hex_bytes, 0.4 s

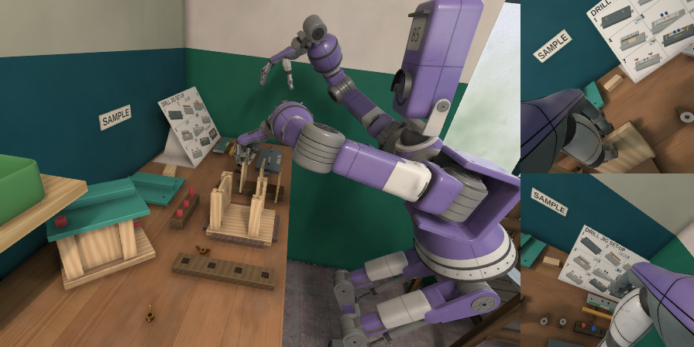R 78 151 1056, 0 100 0, -93 0 38, 96, tips 15 -12 123, 21 106 124, 4 106 125, -13 107 122. L -10 398 871, -6 100 1, 99 6 -13, 3, tips 15 -37 124, 24 -55 126, 7 -56 125, -10 -40 61. Base. Camera 516, 5 45 89, 99 -11 0

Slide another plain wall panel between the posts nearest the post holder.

80080080080080080000080080080080080080080080080080080080074F7C953180A7FBA3EFFF8008008008008008008008008008007F97DA800800800
